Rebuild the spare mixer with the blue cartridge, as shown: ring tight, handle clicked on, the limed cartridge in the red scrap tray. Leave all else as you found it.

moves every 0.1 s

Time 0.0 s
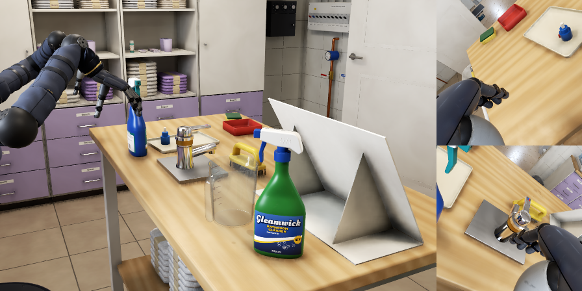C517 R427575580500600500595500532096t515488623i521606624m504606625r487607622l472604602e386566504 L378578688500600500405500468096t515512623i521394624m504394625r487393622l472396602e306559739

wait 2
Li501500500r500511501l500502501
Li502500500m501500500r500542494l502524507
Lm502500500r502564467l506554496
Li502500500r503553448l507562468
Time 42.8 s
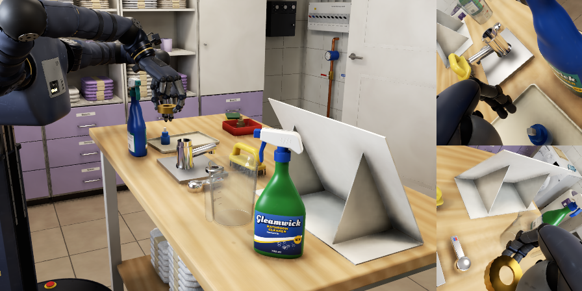C517 R469563551500600500590500456047t515514624i524576626m506576625r490543556l478542551e402504494 L453597660500600500464500593044t515483624i523424625m506423625r490460566l479461559e394547742

L494515496
L497512499
Rt502523496m500489497 L499507500
hold
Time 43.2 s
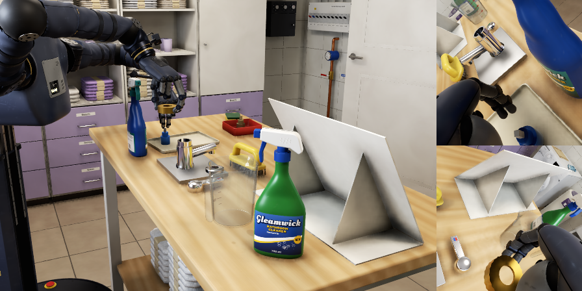C517 R469563551500600500590500456047t515514624i524576626m506576625r490543556l478542551e402504494 L451602659500600500465500594044t515483624i523424625m506423625r490460566l479461559e394548742

hold
hold
L500502500500512500500t500499500i500501500e507500497
L500505501501525500500t501493500i500503500m500503500r500499499l500500499
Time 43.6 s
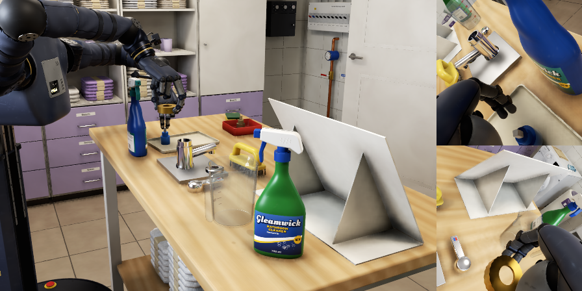C517 R469563551500600500590500456047t515514624i524576626m506576625r490543556l478542551e402504494 L451603659500600500477500597043t515482624i523424625m506423625r490460566l479461559e395548742

L501507501500529500500t500497500r500499500l500501500
L501508501500529501500t500495500i500503500l500501500
L500509501500529500500t501488498i500507499m500506499r500500498l500500498
L499509500500529500500t500499500i500502500m500501500r500500501l500499500e522504487
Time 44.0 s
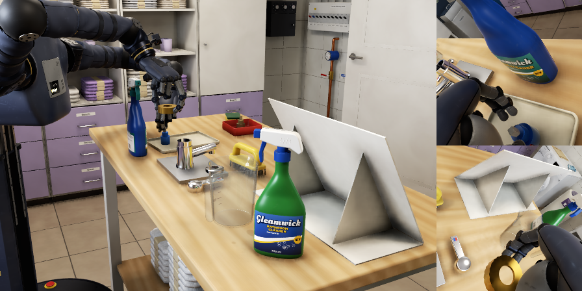C517 R469563551500600500590500456047t515514624i524576626m506576625r490543556l478542551e402504494 L451607659500600500521500598029t516473623i523430625m506429625r490459565l478461558e403552738

L499509501500529500500t501492498i500505499m500505499r500500499l500499499e522504486
L500509501500529500500t499501501i500502500m500503500r500500502l500500502
R500500500 L500508501500529500500i500504500m500504501
L500506501500527500500t499501502m500503501
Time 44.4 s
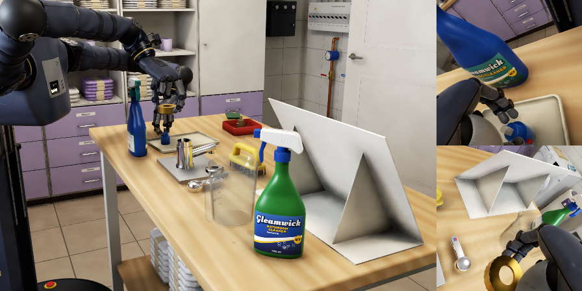C517 R469563551500600500590500456047t515514624i524576626m506576625r490543556l478542551e402504494 L451610660500600500560500580025t515473624i523433625m506432625r490460566l478461560e412554731

L500503500500517500500t500504501i500503501m500504501
Lt500503500i500504500m500505500
L500499500501501500500i500505500m500505500
Li500506500m500506500
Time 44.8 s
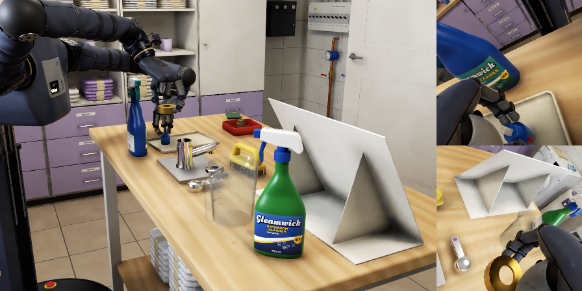C517 R469563551500600500590500456047t515514624i524576626m506576625r490543556l478542551e402504494 L451611660500600500568500573023t515476624i523438625m506438626r490460566l478461560e415555729

L500500500i500505500m500505500
Li500505500m500506500
Li500506500m500501500
Li500505500m500500499
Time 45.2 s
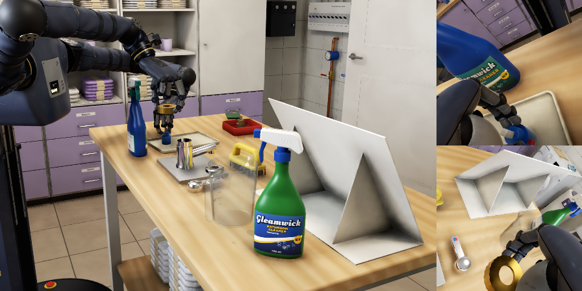C517 R469563551500600500590500456047t515514624i524576626m506576625r490543556l478542551e402504494 L451611660500600500568500573019t515477624i524445626m506441626r490460566l478461560e415555729

L500499500i500506500
L500492500t500493499i500502499m500505498r500500499l501500499
L500483499t501487497i499504497m499508497r500500497l501500497
L502476494500499500500t501489498i499502498m500507498
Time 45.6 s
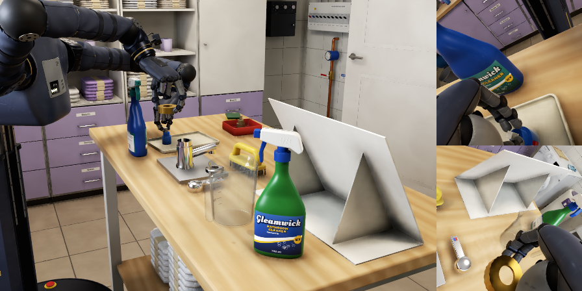C517 R469563551500600500590500456047t515514624i524576626m506576625r490543556l478542551e402504494 L452606659500600500568500573006t515469623i523450624m506446623r490460565l479461558e415554729

L504473487500498500500t501491498i499502499m500505499r500500497l501500497
L507474478500496500500t499502502i501499502m500499502r500500502l500500502e513491490
L510475469500493500500t499501502i501500502m500501502e517490486
L513477461500490500500t499501502m500501502
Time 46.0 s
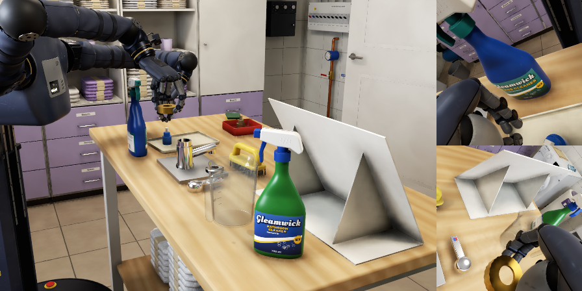C517 R469564551500600500590500456047t515514624i524576626m506576625r490543556l478542551e402504494 L455595648500600500562500579004t515467624i524449626m506448625r490460566l479461559e421551725

L514480457500489500500t500496501
L515483455500488500500t500495500
L515484455500488499500t500494500
L515484455499488499500t500494500e521491471
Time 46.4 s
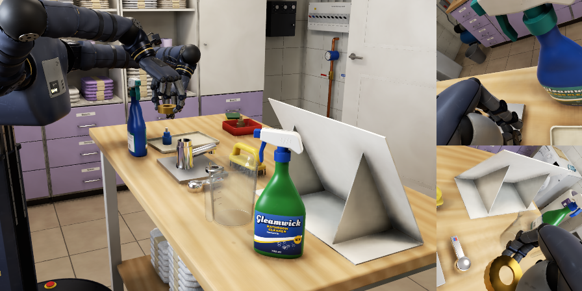C517 R469563551500600500590500456047t515514624i524576626m506576625r490543556l478542551e402504494 L462588631500600501549500587000t515462624i524450626m506449626r490460566l479461560e431549713

L515485455499488499500t500495500e519490471
L514486456500488500500t500496499i499502499m500502499e518491469
L514486458500489500500t501491497i499505498m500505498r500500498l500500498e516491469
L513488460499490499500t501491496m500505497r500500497l501500497e513489472
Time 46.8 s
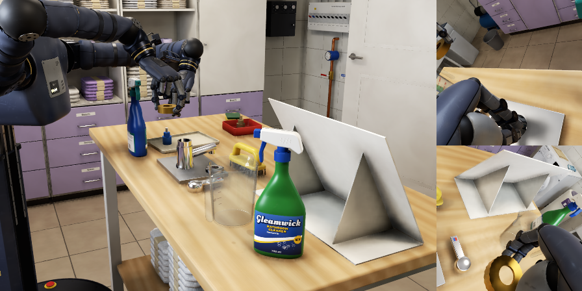C517 R469563551500600500590500456047t515514624i524576626m506576625r490543556l478542551e402504494 L469581610499600500531500595000t515459624i524450625m507450625r490460565l479461559e439544700

L512490463499491499500t500497499i500501499m500502499e511490473
L511493467500492500500i499501499r500500497l501500497
L510497471500494500500t500497499r500500497
L508502475500496499500l500499498
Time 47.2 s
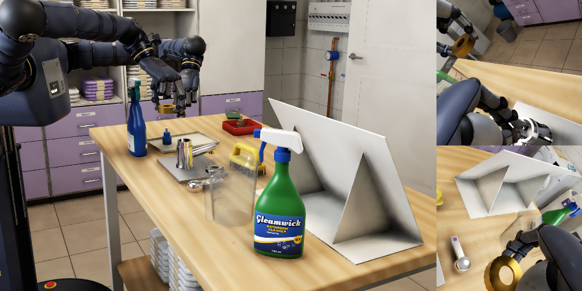C517 R469563551500600500590500456047t515514624i524576626m506576625r490543556l478542551e402505494 L474579596499600500520500598000t515459624i524450625m507450625r491460561l479461555e444541688

L507506479500497499500r499499498
L505510485r499499499
L503512492
L501511497
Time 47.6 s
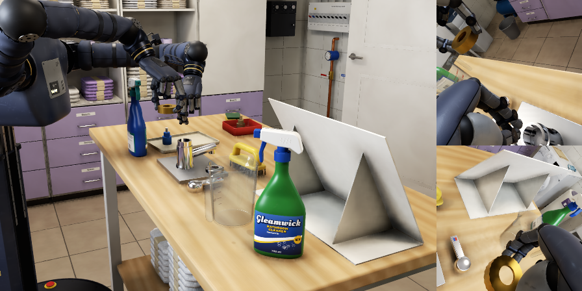C517 R469563551500600500590500456047t515514624i524576626m506576625r490543556l478542551e402505494 L476583590500600501519499598000t515459624i524450625m507450625r490459560l479460554e446543681

L500509499
hold
hold
hold
hold
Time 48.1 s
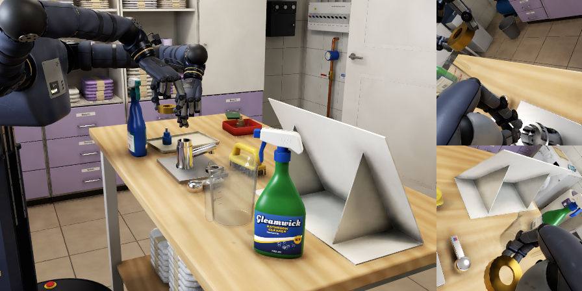C517 R469563551500600500590500456047t515514624i524576626m506576625r490543556l478542551e402505494 L476585590500600501519500598000t515459624i524450625m507450625r490459560l479460554e446544681

L497501509t500497499
L494502520500501500500t500503500i501495501m500495500r500500502l500500502
L490503534499504500500t500515501i503484502m501483501r500500503l501501502e492501532
L487503544499507500500t500523500i502479501m501475500r500500504l501502503
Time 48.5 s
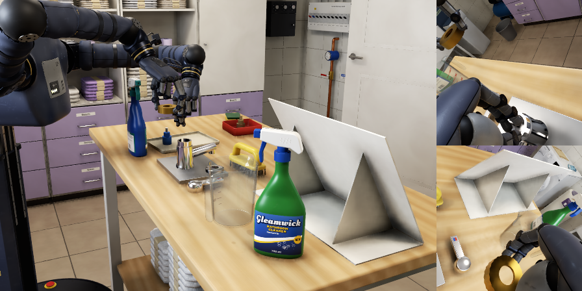C517 R469563550500600500590500456047t515514624i524576626m506576625r490543556l478542551e402505494 L473586600500600500523500597011t515466625i525441626m507440626r490459562l479460556e444545689

L485504549500510500500i500479499m500479500l500501503
L485505549501512501500i498487499r500500502
L485505549501513501500t500505500m499496500r500500502
L485505550500514501500l500500501e481502534
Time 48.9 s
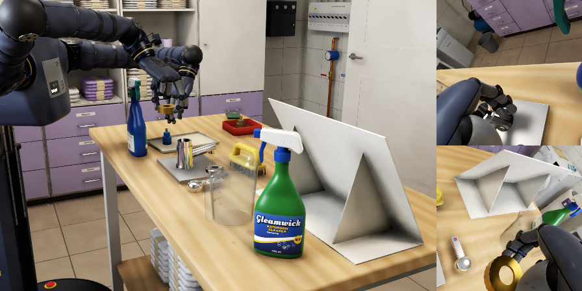C517 R469563551500600500590500456047t515514624i524576626m506576625r490543556l478542551e402505494 L467588619500600500537500593043t515482624i524424626m507424625r490459565l478461559e436548705

L485504550500514500500
L485504550500513500500
L486506548501513501500
L487507544501512501500
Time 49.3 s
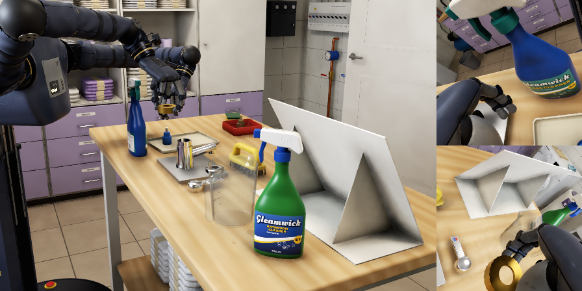C517 R469563551500600500590500456047t515514624i524576626m506576625r490543556l478542551e402504494 L459590643500600500557500582044t515483624i524424626m506424625r490459566l478461559e427549719

L488509538500510501500
L490511534500509500500
Rt500522496i498487497 L491513528501507500500e486499514
L493515522501504500500
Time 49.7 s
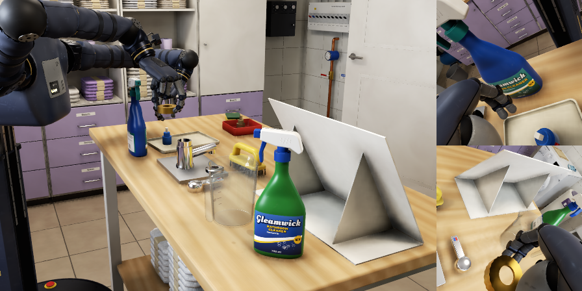C517 R469564551500600500590500456047t515514624i523576625m506575625r490543556l478542551e402505494 L455595657500600500566500575044t515483624i524424626m506424625r490459566l478461559e419550727

L496516515500502501500
L498516509500501501500
L499513504
L499510501
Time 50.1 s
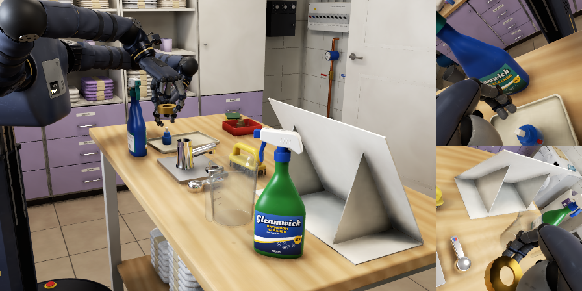C517 R469563551500600500590500456047t514514624i523575625m506575625r490543556l478542551e402505494 L454602660500600500567500574044t515483624i524424626m506424625r490459566l478461559e416552729

hold
Rt503523497i499488498 L500501500
hold
hold
